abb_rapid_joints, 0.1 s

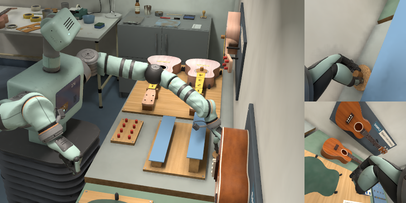R joints 108 125 -78 125 118 -88 67, 381 -434 287, 0 1 -100, 97 -25 0, 0, tips 17 37 67, 15 39 104, 5 37 62. L joints 86 35 -86 45 100 -45 26, 717 163 15, 0 0 -100, -95 30 0, 14, tips 12 -24 105, 21 -51 106, 5 -52 106. Torso joints 235. Base. Camera 819 -1078 934, -28 83 -49, 95 32 2
T_ROB_R: MoveAbsJ [107.6,124.7,-78.5,125.3,118.0,-87.5,67.0], vmax, fine, tool0;
T_ROB_R: g_MoveTo 0.0;
T_ROB_R: Set_thumb [17.3,37.1,67.3];
T_ROB_R: Set_index [14.9,38.7,104.1];
T_ROB_R: Set_middle [5.1,36.6,62.4];
T_ROB_L: MoveAbsJ [86.1,35.0,-86.0,44.7,100.0,-44.5,25.8], vmax, fine, tool0;
T_ROB_L: g_MoveTo 14.4;
T_ROB_L: Set_thumb [12.4,-24.3,105.5];
T_ROB_L: Set_index [20.8,-50.8,106.4];
T_ROB_L: Set_middle [5.5,-51.9,105.9];
Set_torso [235.4];
Set_base [0.0,0.0,0.0];

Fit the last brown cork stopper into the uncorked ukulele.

T_ROB_R: Set_thumb [17.3,37.2,67.0];
T_ROB_R: Set_index [14.6,40.4,105.3];
T_ROB_R: Set_middle [5.2,37.0,62.2];
T_ROB_L: g_MoveTo 0.2;
T_ROB_L: Set_thumb [13.9,-36.2,101.4];
T_ROB_L: Set_index [19.2,-45.4,103.7];
T_ROB_L: Set_middle [5.5,-48.0,103.3];
